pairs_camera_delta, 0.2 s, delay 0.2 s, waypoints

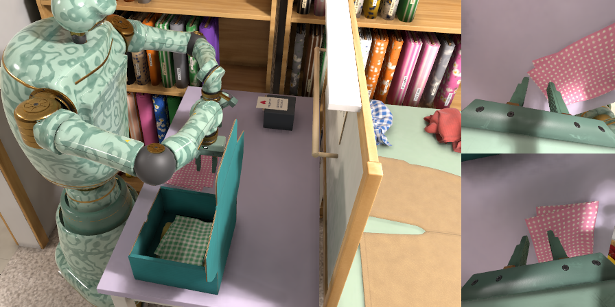R -76 44 1286, -4 74 68, -99 -12 8, 38. L -60 -96 1438, 1 76 65, -73 45 -51, 38. Base. Camera 944, 0 -75 -66

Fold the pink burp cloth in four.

R: position x=+4 y=+7 z=+7 rotation rx=-0.2 ry=+0.0 rz=-0.4 | L: position x=-2 y=+5 z=+10 rotation rx=-1.2 ry=-12.5 rz=-10.1 | base forward=-1 left=+0 turn_left=+0.0
